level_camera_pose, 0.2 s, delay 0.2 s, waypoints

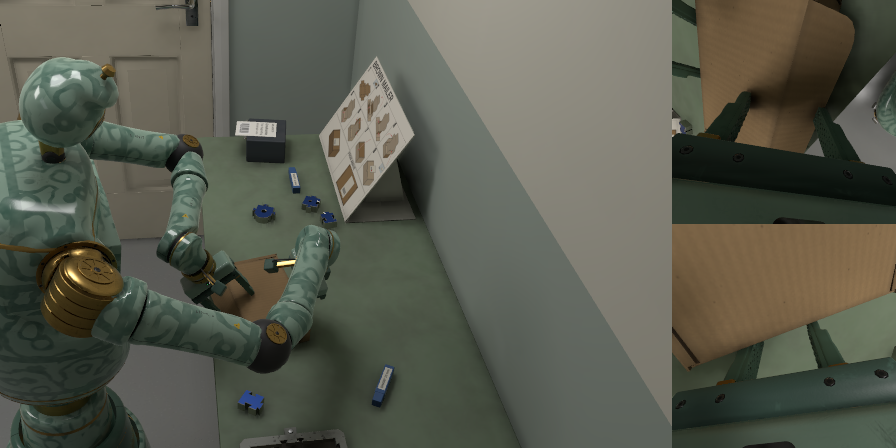R 13 1190 1244, -13 94 31, -37 -33 87, 51. L -132 1182 1207, 48 85 20, -78 52 -34, 74. Base. Camera 1245, 5 62 78, 100 -8 0
R503797561487594531463467587051 L467795552548585520422552466074 B500500500

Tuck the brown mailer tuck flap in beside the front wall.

R504798561487594530463467587051 L467794552546587519420550466072
